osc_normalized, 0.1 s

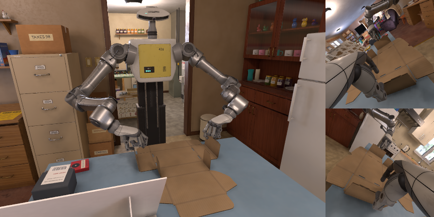R 573 -201 78, 4 21 -98, 17 96 22, 17, tips 17 31 119, 17 82 123, 7 47 80, -11 43 71. L 576 192 78, 4 -21 -98, -17 96 -22, 16, tips 17 -32 119, 17 -82 123, 6 -47 80, -11 -43 71. Base. Camera 1384 -277 542, -92 24 -31, 25 97 -2

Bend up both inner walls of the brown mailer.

[-0.008, -0.096, -0.022, -0.039, 0.012, 0.000, 0.57, -0.001, -0.015, 0.009, 0.000, 0.000, 0.000, 0.000, 0.000, 0.000, 0.000, 0.000, 0.000, -0.007, 0.102, -0.023, 0.038, -0.002, 0.000, 0.57, -0.001, 0.018, 0.009, 0.000, 0.000, 0.000, 0.000, 0.000, 0.000, 0.000, 0.000, 0.000, 0.000, 0.000, 0.000]
